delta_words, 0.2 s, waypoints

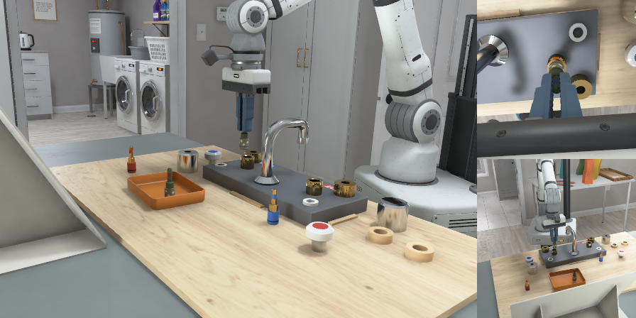R 18 179 962, 1 100 0, -59 0 81, 7. Camera 1117, 1 26 97, 100 -3 0

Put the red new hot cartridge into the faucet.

R left 34 up 14 near 19 tipaway 0 close 7
